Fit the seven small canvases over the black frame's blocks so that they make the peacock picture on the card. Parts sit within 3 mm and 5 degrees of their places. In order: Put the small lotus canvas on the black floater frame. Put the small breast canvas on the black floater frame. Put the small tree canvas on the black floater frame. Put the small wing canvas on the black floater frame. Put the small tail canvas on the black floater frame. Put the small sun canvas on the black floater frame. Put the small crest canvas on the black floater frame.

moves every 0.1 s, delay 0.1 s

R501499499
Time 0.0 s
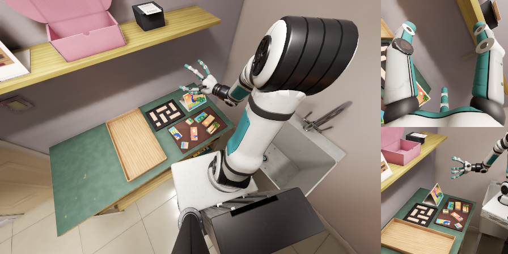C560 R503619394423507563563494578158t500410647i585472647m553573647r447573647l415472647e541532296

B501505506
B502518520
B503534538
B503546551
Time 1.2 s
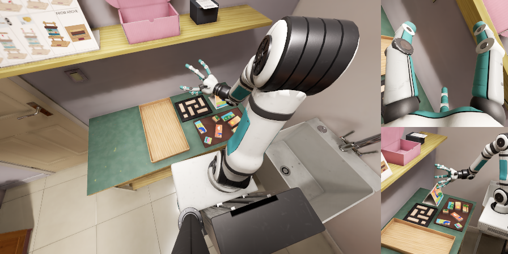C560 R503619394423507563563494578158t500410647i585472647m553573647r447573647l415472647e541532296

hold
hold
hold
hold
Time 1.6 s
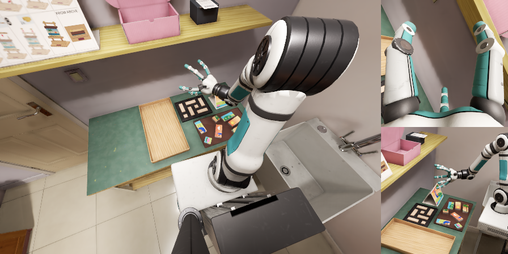C560 R503619394423507563563494578158t500410647i585472647m553573647r447573647l415472647e541532296

Ri501500500l499500500
Ri506498497l494498497
Ri515495492l485495492
Ri517494490l483494490
Ri520493487l480493487
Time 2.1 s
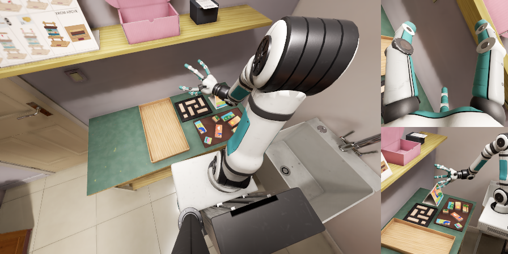C560 R503619394423507563563494578158t500410647i591471644m553573647r447573647l409471644e541532296

Ri515495489l485495489
Ri510497492l490497492
hold
hold
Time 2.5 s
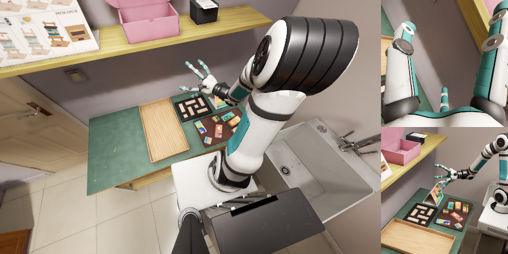C560 R503619394423507563563494578158t500410647i611464631m553573647r447573647l389464631e541532296

R500501499499500500500t500502500i501500499m499498500r501498500l499500499
R499504497498499499500t500506500m497495500r503495500
R497511493495497498500t500509500m495493500r505493500
R494519489492496497500t500511500m494492500r506492500
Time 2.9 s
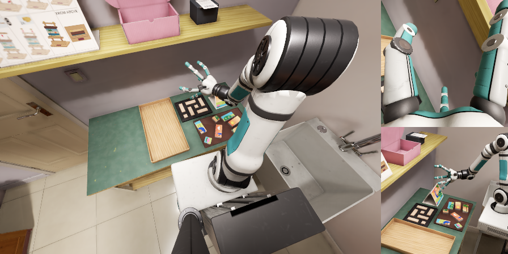C560 R502621393422509562562495578156t500414647i611464631m551569647r449569647l389464631e541532296

R492531484487494495500t500510500m494491500r506491500
R491541478482491492500t500507500m493491500r507491500
R492549472479490489500t500505500m493491500r506491500
R495551468478491487500t500505500m493491500r507491500
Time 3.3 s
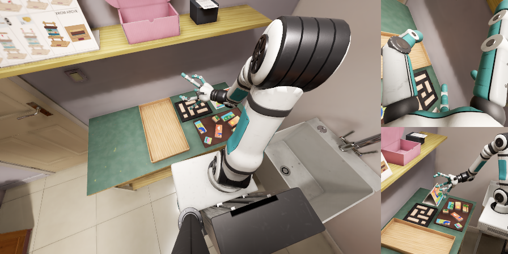C560 R498636385418529550553507584131t500426647i611464631m543559647r457559647l389464631e541533299

R500551466479492486500t500506500m494491500r507491500
R505549466480492485500t500507500m494491500r507491500
R509547467481492484500t500508500m493491500r507491500
R512544468483493484500t500508500m493491500r507491500
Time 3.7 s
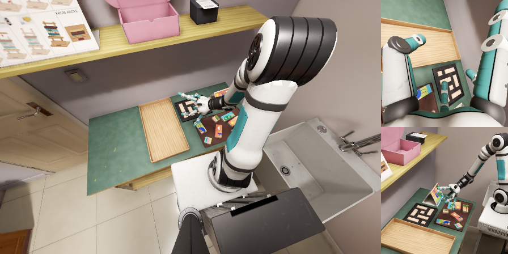C560 R498656372421554530547521586112t500432647i611464631m536550647r464550647l389464631e541534304

R516541470485494483500t500508500m493491500r507491500
R520538472487495482500t500508500m493490500r507490500
R523535475489495482500t500508500m497496500r503496500
R524533477490495482500t500509500m497496500r503496500
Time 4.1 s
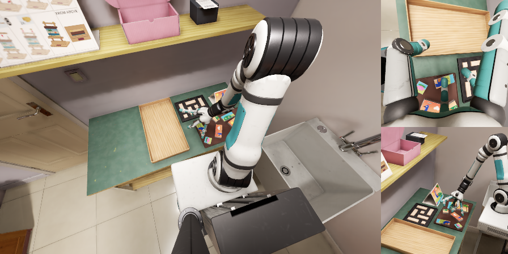C560 R506677358438578506546530584085t500443647i611464631m528538647r473538647l389464631e541536309

R525530482493495482500t500510500
R526527485495495482500t500504499
R527525489498495483500t500509498i501500499m494492498r505492498l499500499
R527523492501495484500t500502500i502499498m499499500r500499500l498499498
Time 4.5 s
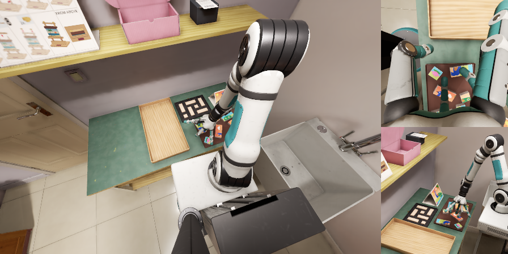C560 R518691350460592495547526584075t500452647i611464631m526536647r474536647l389464631e540539314

R525520496504496484500t500502500r500500499
R524518499505496485500t500501501i503499497r498503501l497499497
R522517503505495486500i501500498r499502500l499500498
R520516506504495487500m501501500
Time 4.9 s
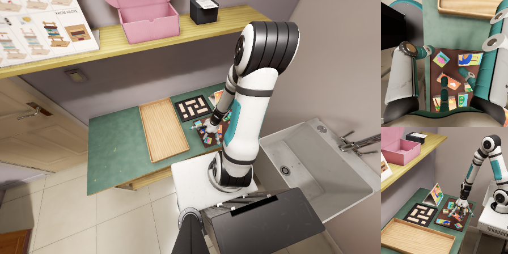C560 R528699349479598497546513588070t500455646i612463630m525534647r475534646l388463630e540541318

R515514510503495489500i502499498l498499498
R512513512503494491500
R508514511504494493500
R504516507504494495500i501500498l499500498
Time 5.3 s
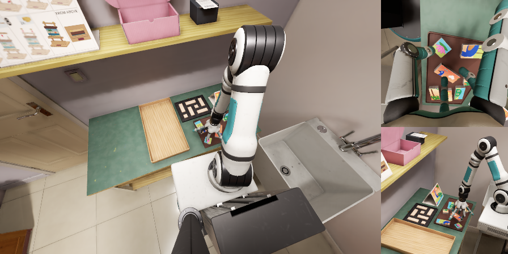C560 R536706354496600502539500592071t500457647i612463630m525535647r475535647l388463630e538545324

R500519502503495497500
R498521498500496499500
R499520494498498500500
R499517491497499500500i500500501l500500501
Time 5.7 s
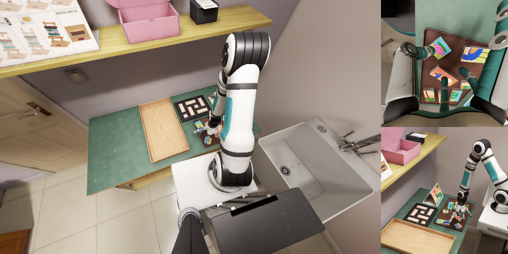C560 R536714355500600504533496594071t500457647i612464629m525535647r475535647l388464629e536551332

R500512492i501500500l499500500
R500508495498499500500
hold
hold
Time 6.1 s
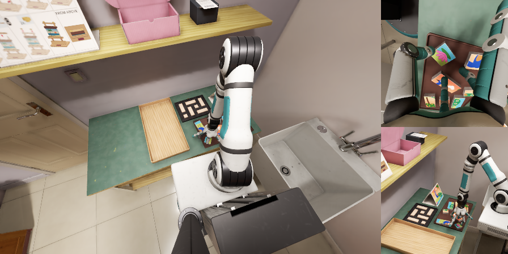C560 R535720352500600500531500595071t500457647i613464629m525535647r475535647l387464629e536556337

Ri502499498l498499498
hold
hold
Ri501500499l499500499
R501499498
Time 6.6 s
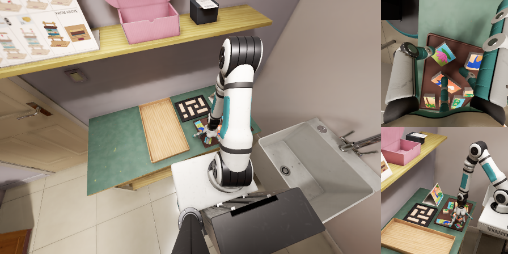C560 R535720352500600500531500595071t500457647i613463629m525535647r475535647l387463629e536556337

hold
Rl499499499
Ri502499498l498499498
hold
Rl499500499
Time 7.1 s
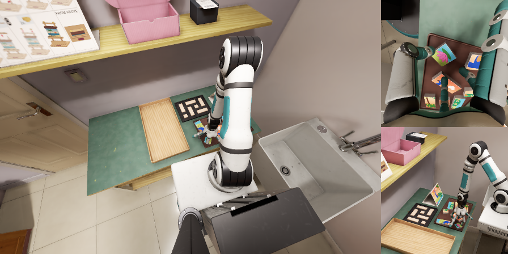C560 R535720352500600500531500595071t500457647i612464631m525535647r475535647l388463630e536556337

R501503499
R501510499
R500516499
R500518499
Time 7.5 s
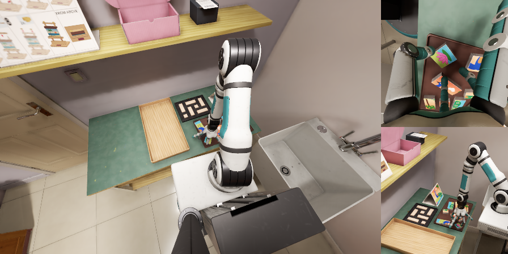C560 R535723352500600500531500595071t500457647i613463629m525535647r475535647l387464629e536558339

R501516499t500504500m498497500r502497500
R501512499t500505500m497495500r503496500
R501507499t500505500m497495500
Rt500505500m497495500r503496500
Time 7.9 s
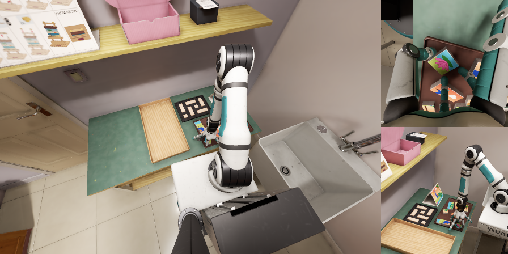C560 R535729352500600500531500595064t500460647i613463629m524532647r476533646l387464629e536564344

R500500499t500505500m496495500r503496500
Rt500505500r503496500
Rt500501500m498498500r503496500
Rt500502499i499500500m498498499r501499500
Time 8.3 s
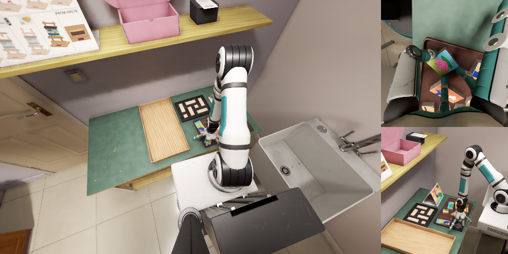C560 R535729352500600500531500595055t500464647i613463629m521529647r479529647l387464629e536565345

R501497499t500503499i498501502l503501502
R501493500i498501502m499498499r500500499l504501503
R500487500i499500501r500499499l504501504
R500480500501499500500
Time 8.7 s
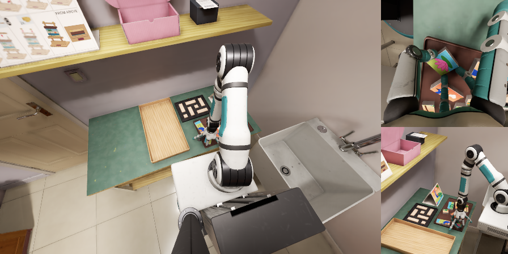C560 R535728352500600500531500595055t500465647i610465632m520529647r479529647l390464632e536564344

R497475503500495500500
R492472510500488500500
R486474518500479500500m500497499l499500499
R480477525500471500500
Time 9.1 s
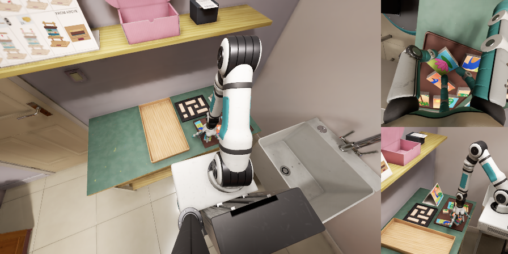C560 R533717355500600501519499598055t500465647i610464632m520529647r479529646l392465633e534556336

R476483530501466500500
R475490531504465500500
R475496531506464500500
R475499531506463500500
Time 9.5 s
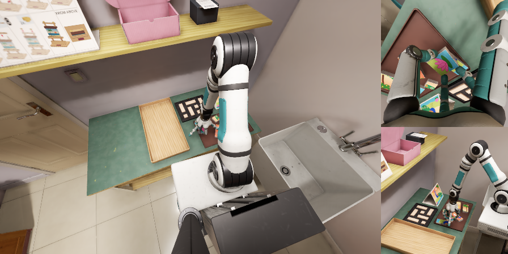C560 R522711368500600504470496595055t500465647i610464632m521528647r479529646l393465634e529552332

R475499531507463499500
R476499532507464498500
R476499532506464498500
R475499531505464497500
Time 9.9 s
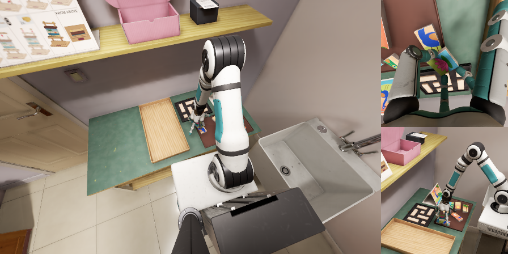C560 R511711382498599512424490565055t500465647i610464632m521528647r479529646l393465634e523555334

R475501531504464496500m498499500l498499498
R475504532502464496500
R475508532499464495500
R475511532496464495500
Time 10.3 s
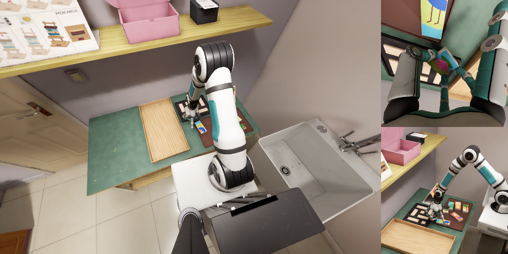C560 R500712396496599514402494516055t500465647i610464632m520529647r479529646l393465635e518561338

R478514530495467495500m500497499
R481515525494472496500
R487513518494479497500
R493510510495488498500
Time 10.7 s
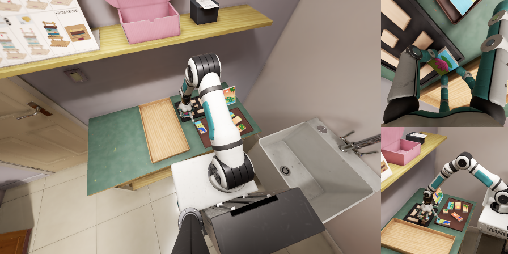C560 R491719408499600504404500471055t500465647i610464632m521528647r479529646l393465635e513573346

R498505504497495499500
R500501500
hold
hold
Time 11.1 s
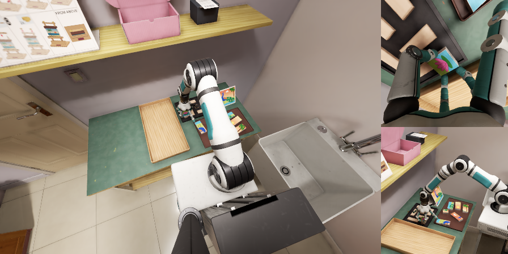C560 R490721410500600500407500464055t500465647i610464632m521528647r479529646l393465635e511579348

hold
R501503499502501498500
R500507498502502497500
R500509498501502498500
